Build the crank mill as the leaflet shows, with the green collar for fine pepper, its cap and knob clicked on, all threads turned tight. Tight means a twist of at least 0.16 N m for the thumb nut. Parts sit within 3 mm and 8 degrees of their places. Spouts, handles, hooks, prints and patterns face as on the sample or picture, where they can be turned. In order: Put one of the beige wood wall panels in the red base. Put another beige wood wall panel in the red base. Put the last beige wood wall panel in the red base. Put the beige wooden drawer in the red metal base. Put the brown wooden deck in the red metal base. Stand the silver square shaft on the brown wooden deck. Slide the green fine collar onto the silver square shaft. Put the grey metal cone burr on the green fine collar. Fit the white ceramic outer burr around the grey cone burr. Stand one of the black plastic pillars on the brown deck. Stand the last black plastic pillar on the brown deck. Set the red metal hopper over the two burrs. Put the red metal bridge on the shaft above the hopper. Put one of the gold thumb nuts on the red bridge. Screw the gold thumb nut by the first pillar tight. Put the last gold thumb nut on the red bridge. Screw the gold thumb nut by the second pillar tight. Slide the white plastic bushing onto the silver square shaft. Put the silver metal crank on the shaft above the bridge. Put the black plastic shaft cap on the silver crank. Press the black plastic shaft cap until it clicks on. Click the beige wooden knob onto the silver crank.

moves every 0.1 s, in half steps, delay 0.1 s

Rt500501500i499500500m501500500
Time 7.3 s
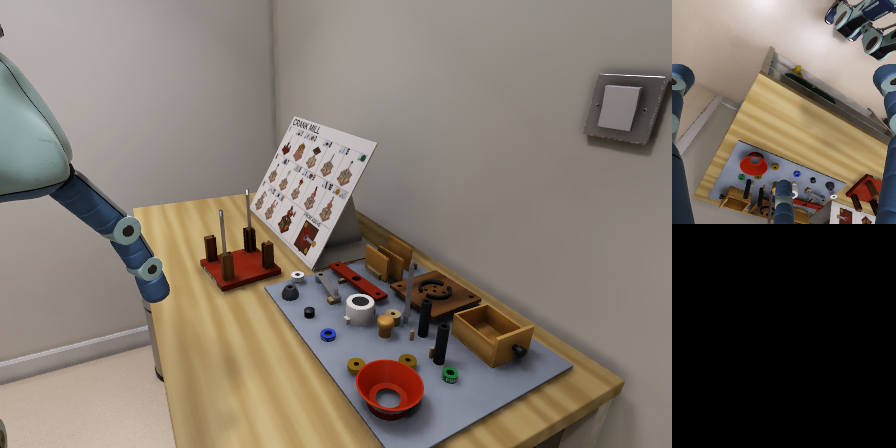C522 R459535291501600499451501587142t500418647i571541647m429541647e387436327

Rt500512500i490494500m510494500
R500498500
Rt500510499i491495499m509495499
Rt500507499i491495499m509495499
Rt500506500i490495500m510495500
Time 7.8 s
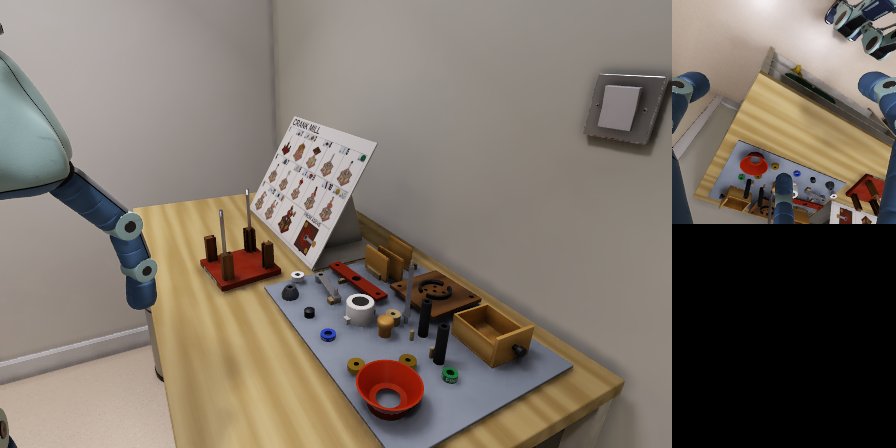C522 R459535291501600499451501587124t500430647i560535647m440535647e387436327

Rt500506500i490494500m510494500
Rt500506500i489494500m511494500
R500498500t500507500i490494500m510494500
R502484501t500508500i490494500m510494500e499484498
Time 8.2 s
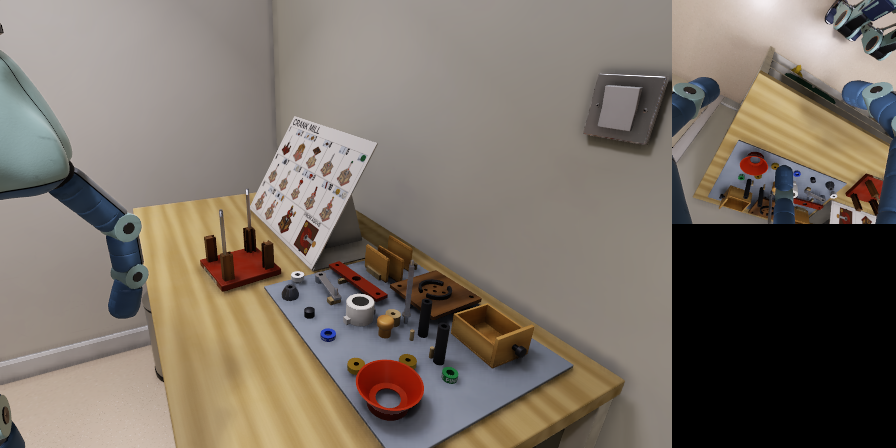C522 R459535291501600499451501587101t500438646i549528647m451528647e387436327

R502468501t500508500i490494500m510494500e501466498
R504462501499500498500t500509500i490494500m510494500e501454496
R502474501500500500500t500509500i490494500m510494500e503460495
R498488499t500511500i490494500m510494500e503478495
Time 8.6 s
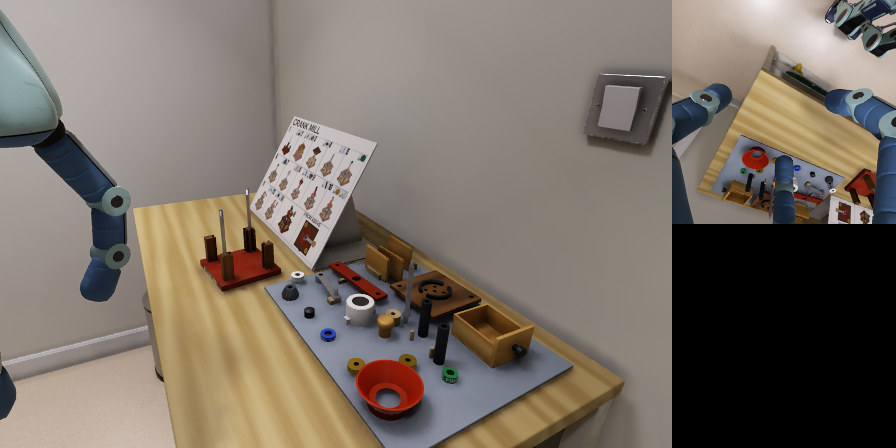C522 R459529291501600499451501587076t500448646i537521647m463521647e387430327

Rt500512500i490494500m510494500
R493502496t500512500i489494500m511494500
R495498497500500500500t500512500i490494500m510494500
Rt500512500i495497500m505497500
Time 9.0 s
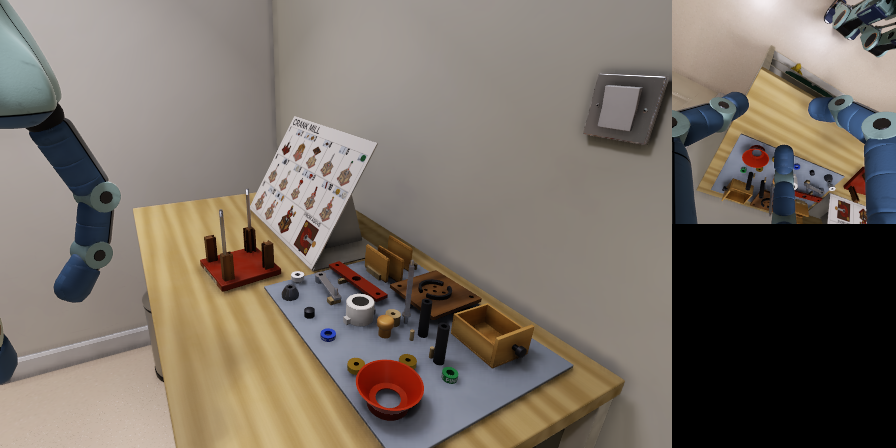C522 R459528291501600499451501587048t500462647i525515647m475515647e387428326

Rt500512500i496498500m504498500
R502500501t500502499i496498498m504498498 B503499500
Rt500510496i484490492m516490492 B512495498
Rt500502499i498499499m502499499 B526489496
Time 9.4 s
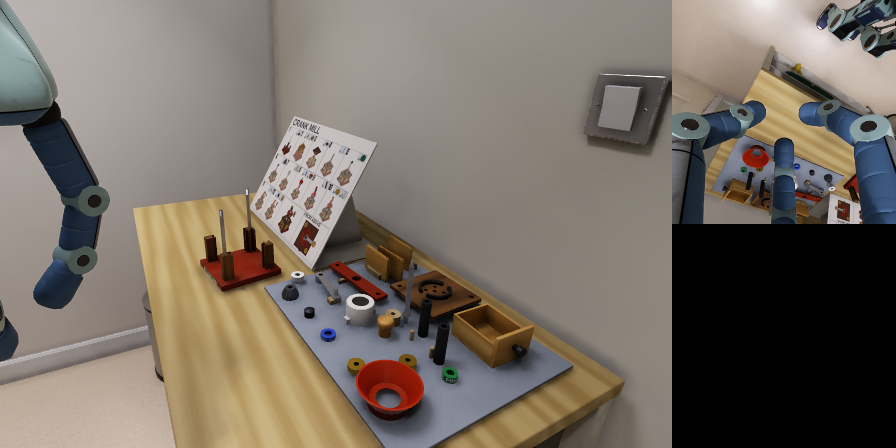C522 R459527291501600499451501587030t500475646i519511647m481511647e388428326

Rt500511497i490494495m510494495 B539483494
Rt500497502i508505504m492505504 B547479493
Rt500500501i500500501m500500501 B548479493
Rt500497503i508505504m492505504 B543481494
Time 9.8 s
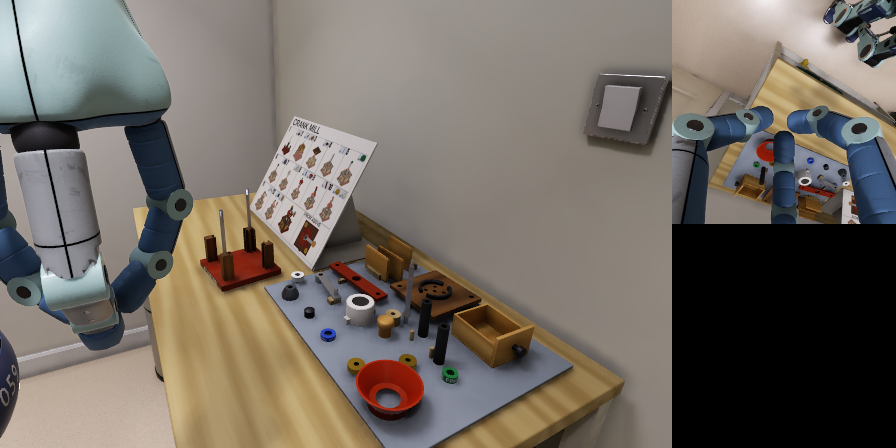C522 R475527291501600499453501588012t500482644i510506643m490506643e403428327

B531486496
Rt500500501 B516493498
hold
hold
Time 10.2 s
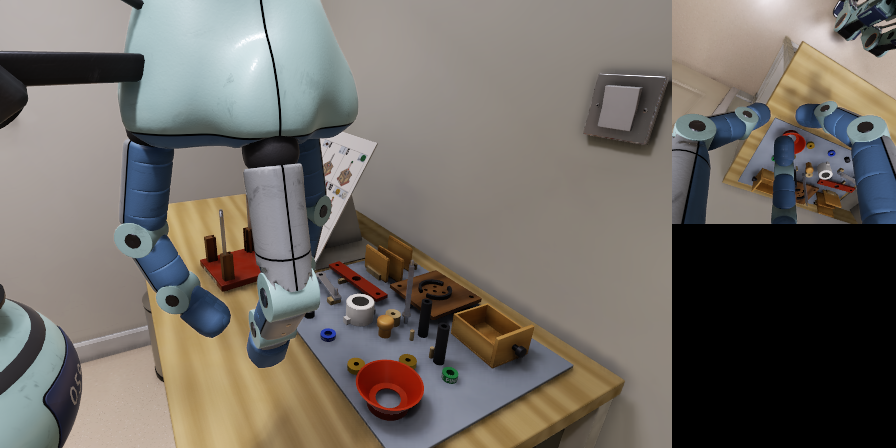C522 R491528291500600499454501589025t500479647i517510646m483510646e419428328

hold
hold
hold
hold
